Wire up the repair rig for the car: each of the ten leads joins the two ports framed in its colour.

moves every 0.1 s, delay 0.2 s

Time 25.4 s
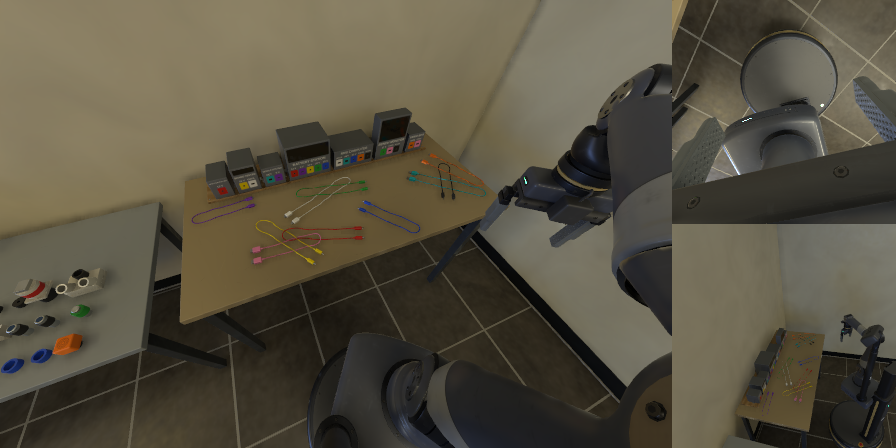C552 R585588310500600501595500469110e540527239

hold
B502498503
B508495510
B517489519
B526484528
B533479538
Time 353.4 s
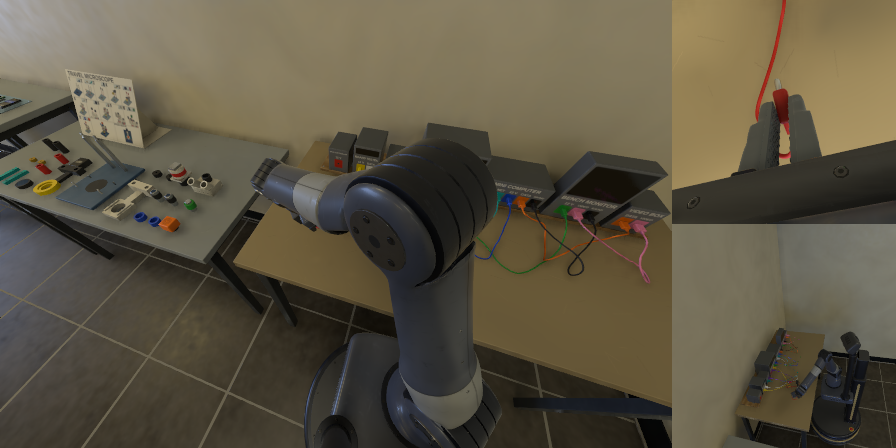C552 R493627354544586524549499413011e515539283

R494503561501472501500
R504505562500475501500
R514507560500479501500
R521509558501482501500
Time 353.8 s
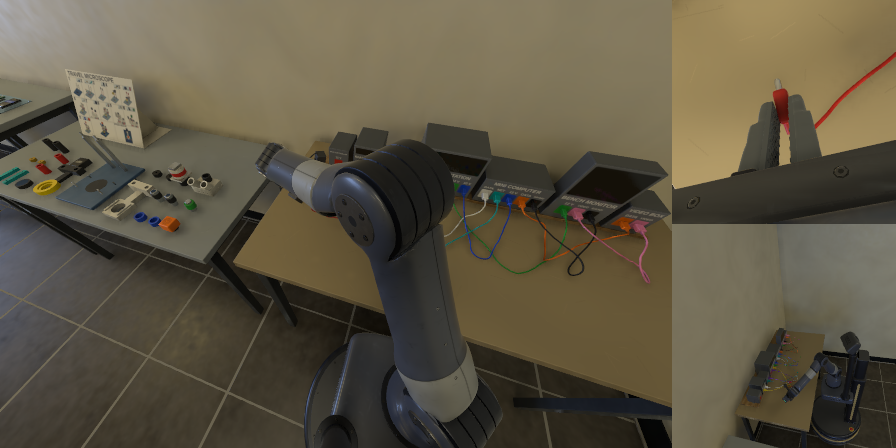C552 R487628379530586540581499441011e514546294

R524510554501483501500
R524512549500487501500
R522511543500492501500
R517508532
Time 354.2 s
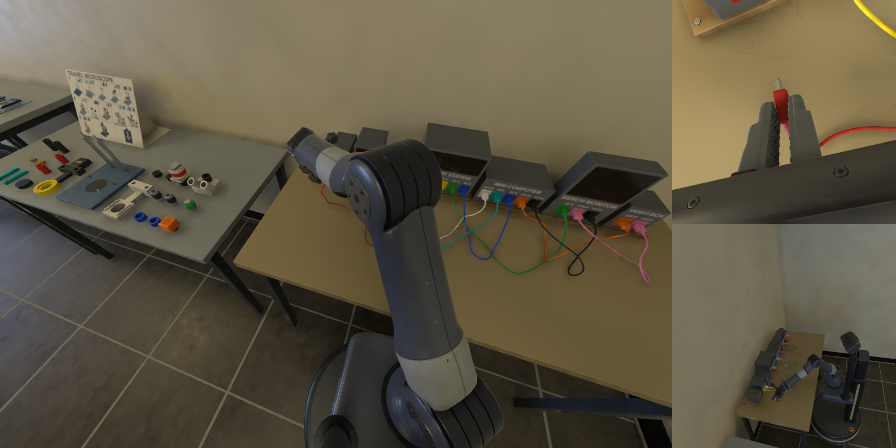C552 R496632404518586547594499466011e519554306

R511505521501499500500
R505502510
R502500503
hold
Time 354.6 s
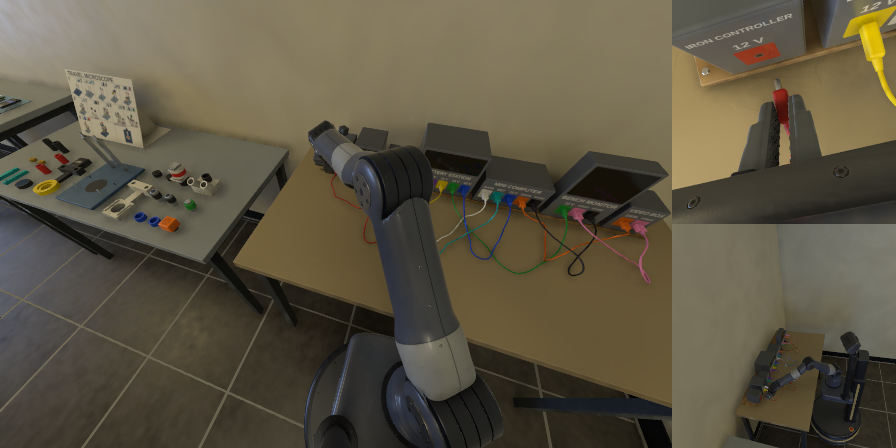C552 R502636417515586548596499471011e521560313

hold
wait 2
R501498498
hold
hold
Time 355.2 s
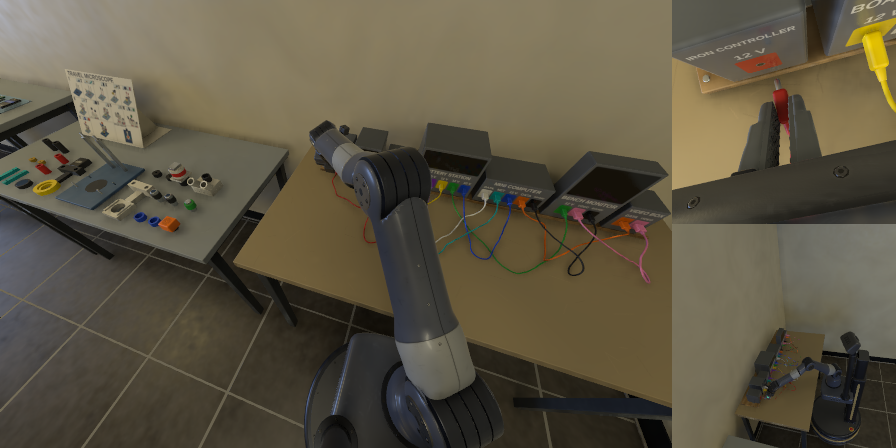C552 R502636417515586548595500470011e521560313

hold
R497498504500501500500
R494497509
R496498508500501500500
R500499505
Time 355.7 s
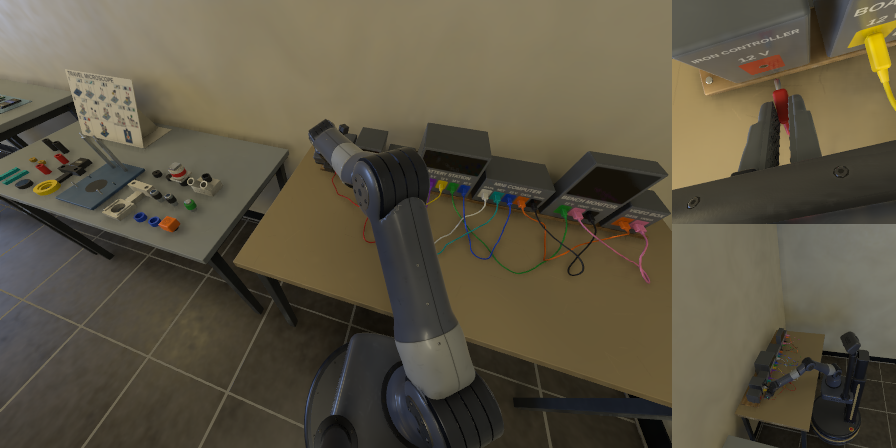C552 R500635419516586548595499469011e520562315

R502499504
R502499505
R503498507501500500500
R504499509
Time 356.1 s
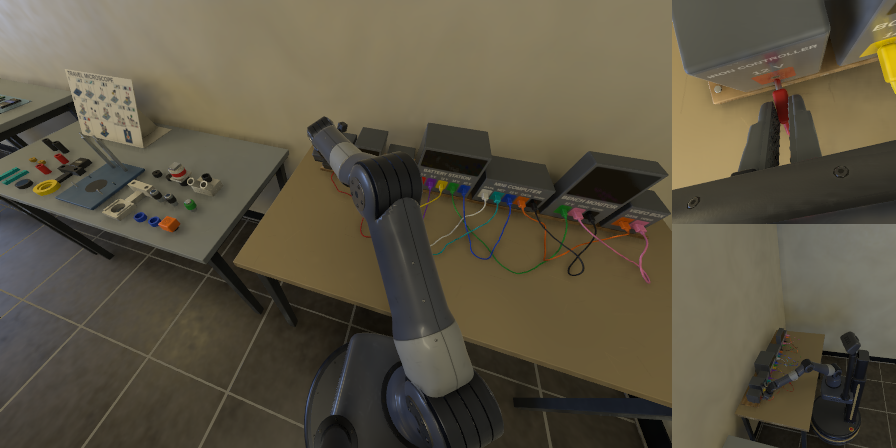C552 R500635422516587548595499469011e520565317

R504499509502500500500
R504499508
R503499506
R502499505
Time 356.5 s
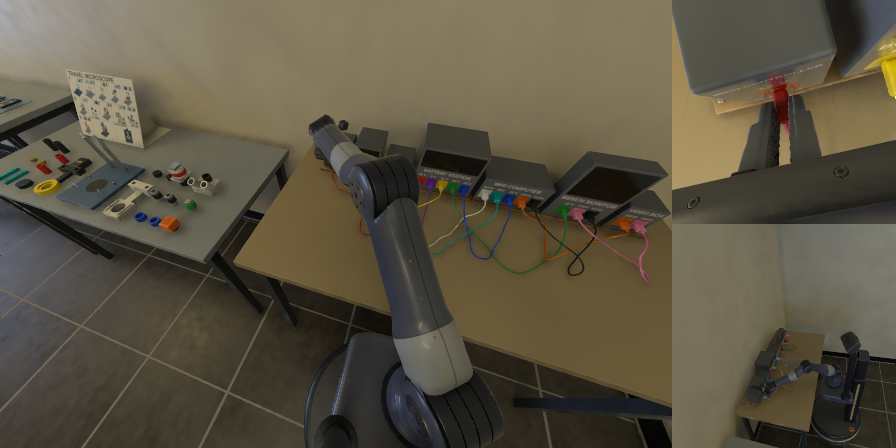C552 R501635424516586548595499469011e520567319

R501499502
R501499500501500500500
R500499498
R500499496
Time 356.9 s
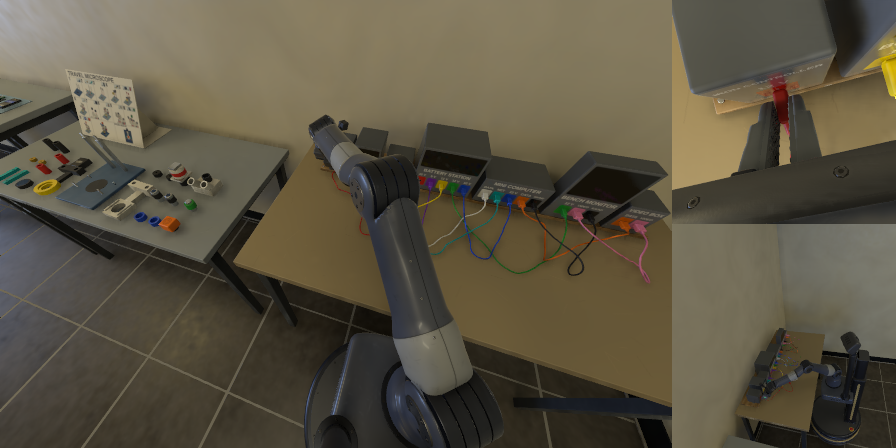C552 R501635424516586548595499469011e520567318

R500499496500500500500
hold
hold
R500498497499500500510
R500498496499500500509
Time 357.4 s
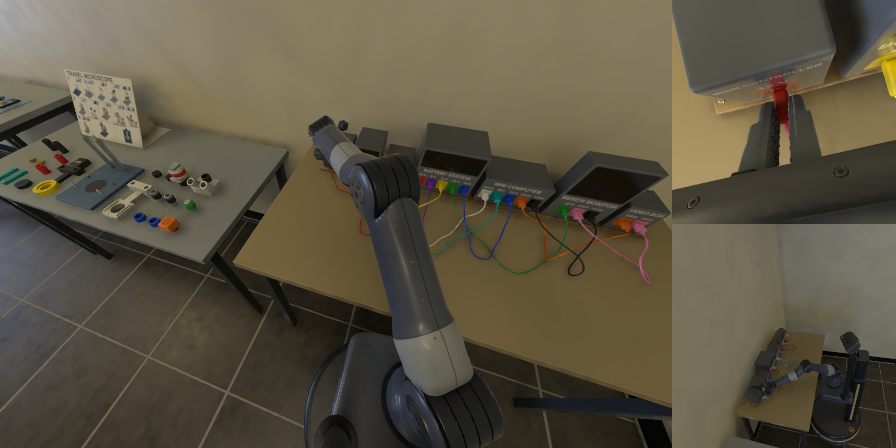C552 R501635423516586549595500469011e520566317

R500499497
hold
R500496498
R499489494
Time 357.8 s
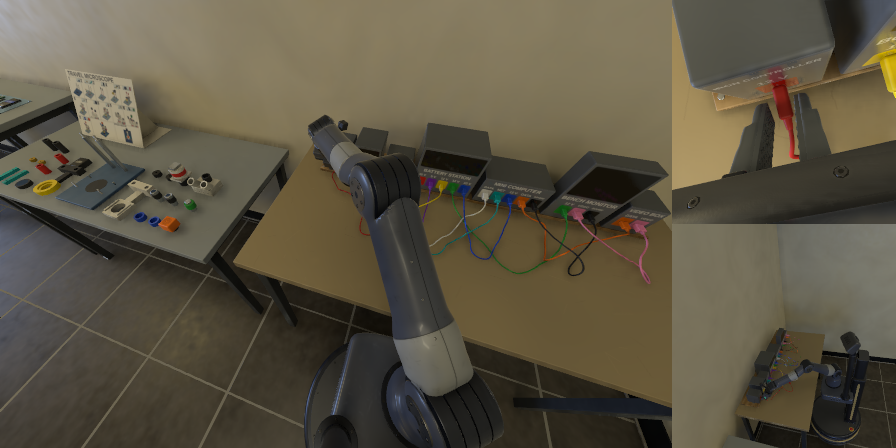C552 R501635423516586548595499469020e520566317

R499483486500501501500
R501480477501502501500
R508483466501506500500
R520490456500511500500
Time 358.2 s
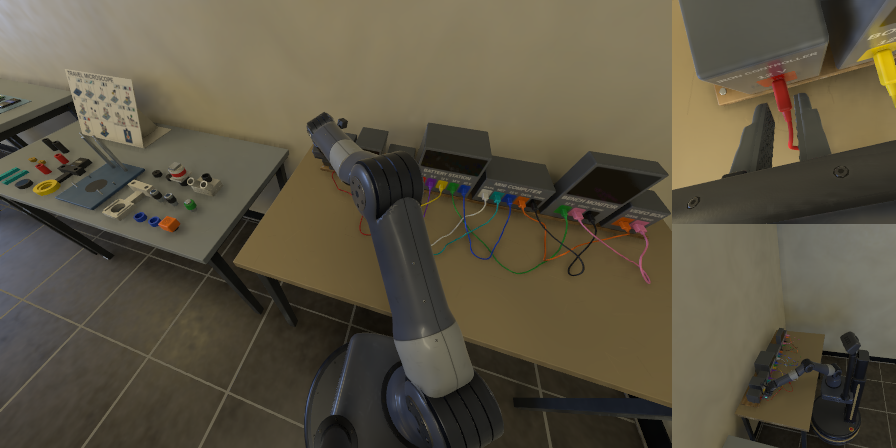C552 R500630419516586548595500468020e520559312

R529495452499516500505
R534497450499518500500
R534499452500518500500
R535499451500518500500
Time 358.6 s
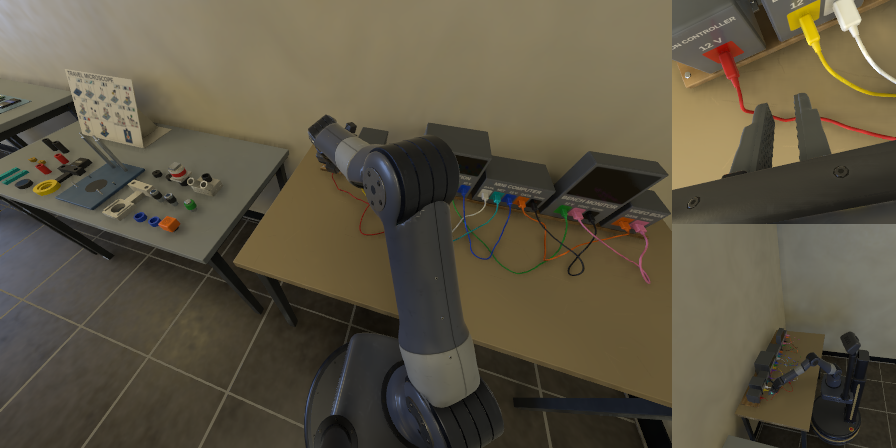C552 R509627400524586544587500451025e525546299

R535499451499519500500
R535499451499519500500
R535500451500519500500
R535503452500518500500
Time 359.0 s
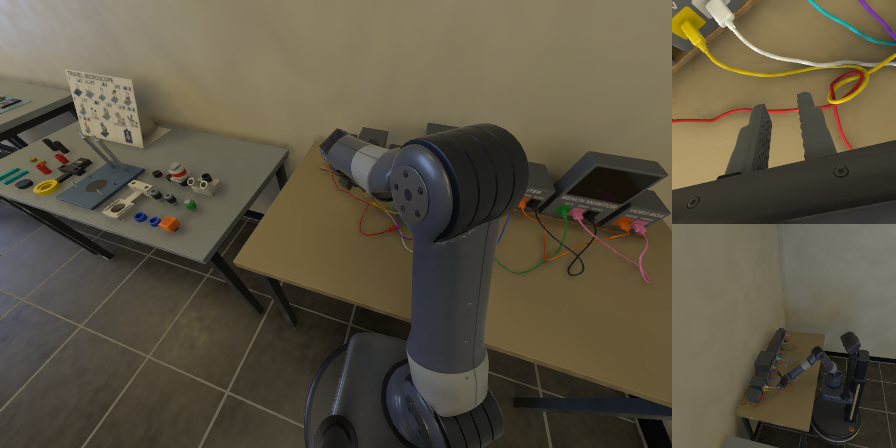C552 R524627379535587536571500429025e531537287

R534509458499517500500
R530516468499513500500
R524519479499509500500
R515518491
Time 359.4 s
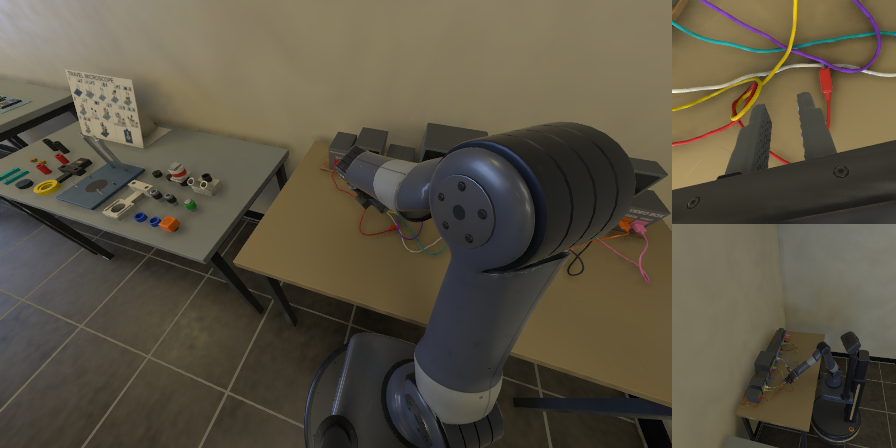C552 R538630361543587526551501414025e535532279

R508513498
hold
hold
hold
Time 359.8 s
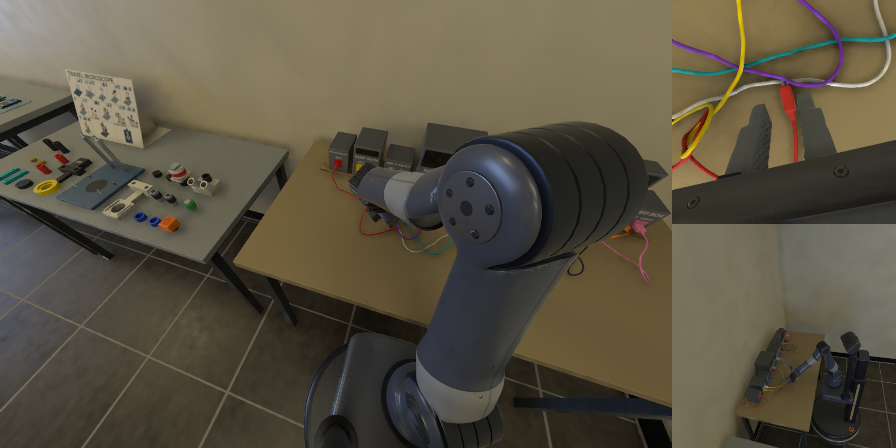C552 R544637357544587523546500411025e536533281

hold
hold
R500500500
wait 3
R503509500501501500495
R504517501501502499500
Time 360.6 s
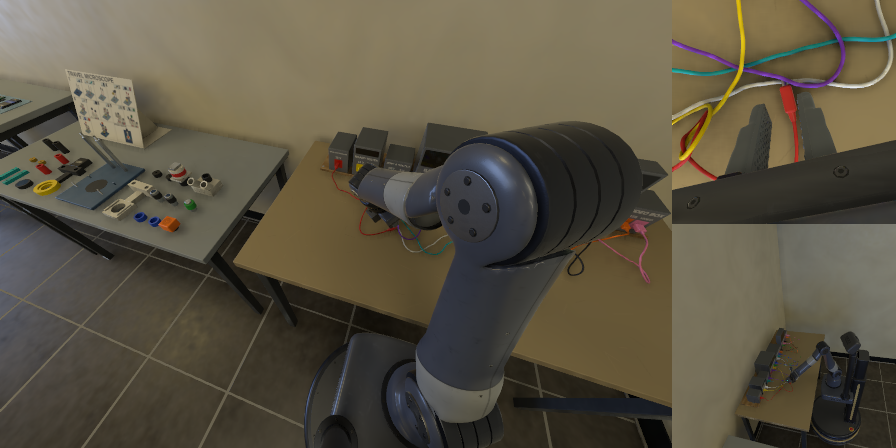C552 R544637357544587523546500411025e536533281

R504519501
R503516500
R502512500
R501508499
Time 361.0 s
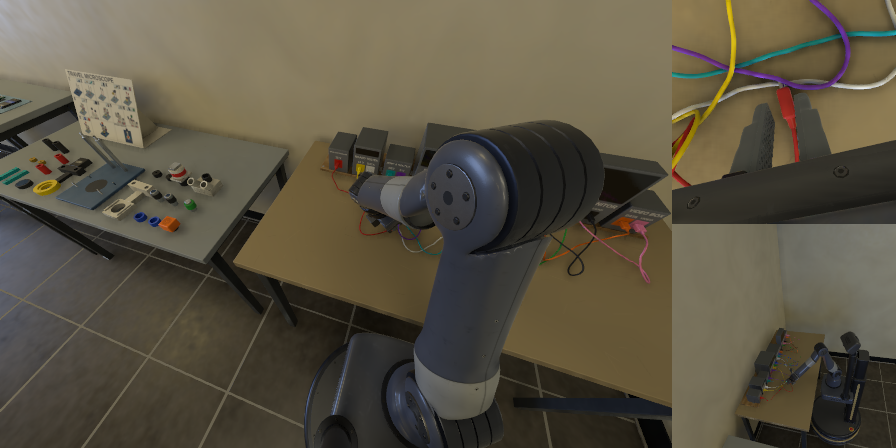C552 R545644358545586523545500411020e535536286

R500504499
R500501500
R501500500
hold
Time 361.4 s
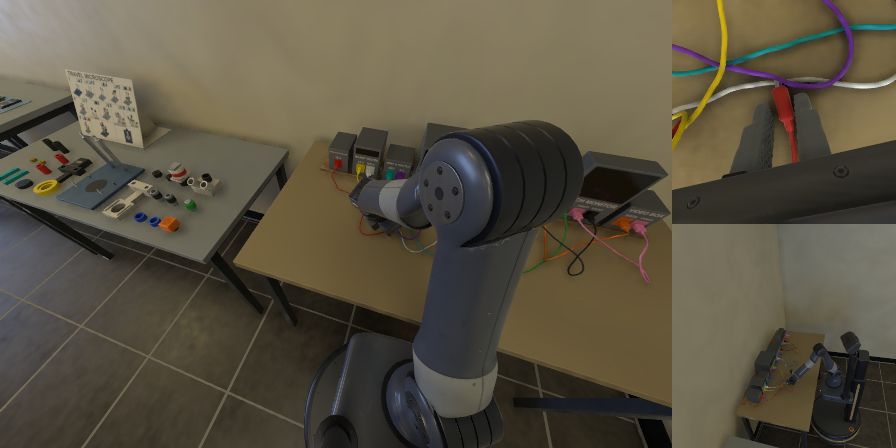C552 R545647358545586523545500411020e534537288

hold
R500499499500500501480
hold
hold
hold
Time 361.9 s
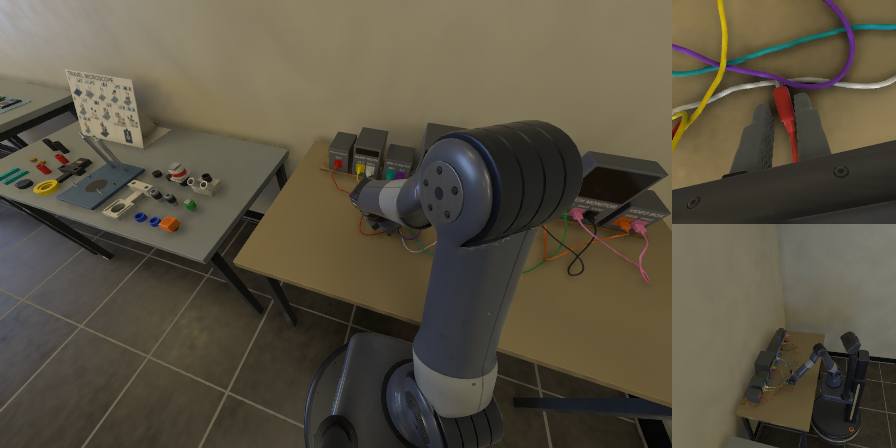C552 R545647358545587523545500411011e534536288

hold
R497498497
R493495495
R491492495
R492490495
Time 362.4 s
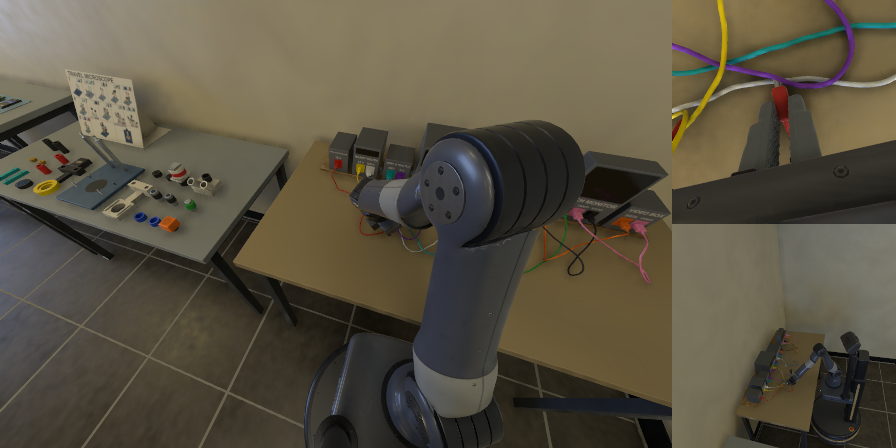C552 R544646357545587523545500411011e534536286

R495483497
R498478498
R499484499
R500494499
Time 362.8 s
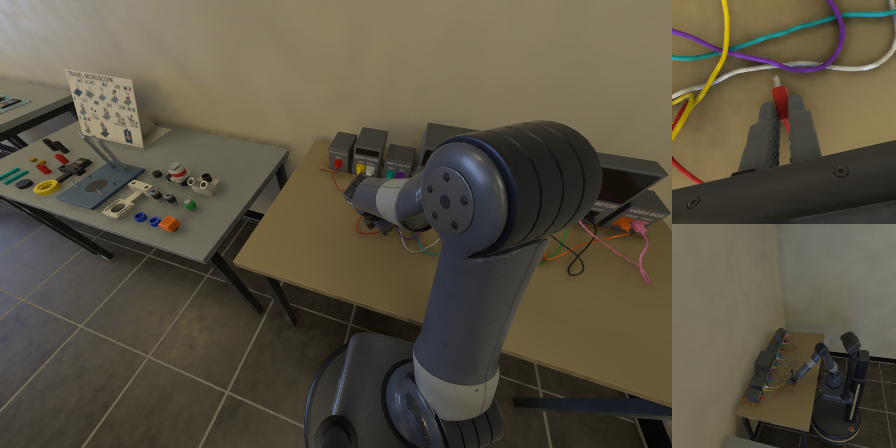C552 R541639356545587523545501411011e534534282

hold
hold
hold
R501493500500500499500
R503486502500498499500
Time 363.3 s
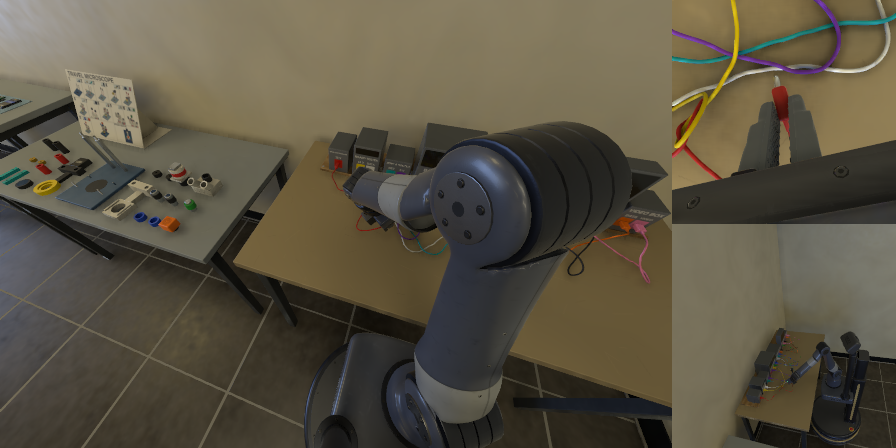C552 R541638356545587523545500411011e534533281

R510480508500492500500
R518478515499487500500
R528482523499481501500
R536489530500476501500
